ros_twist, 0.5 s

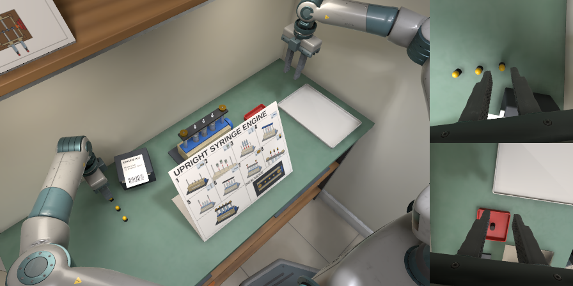R 719 -324 220, 0 0 -100, -98 -18 0, 38. L 680 451 72, -1 0 -100, 98 18 -1, 32. Base. Camera 138 333 977, 49 -27 -83, -49 -87 0

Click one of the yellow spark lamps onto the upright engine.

right_twist: {linear: {x: 0.000, y: 0.000, z: 0.000}, angular: {x: 0.00, y: 0.00, z: 0.00}}
right_gripper: {position: 0.038}
left_twist: {linear: {x: 0.000, y: 0.000, z: -0.019}, angular: {x: 0.00, y: 0.00, z: 0.00}}
left_gripper: {position: 0.032}
cmd_vel: {linear: {x: 0.000, y: 0.000}, angular: {z: 0.000}}
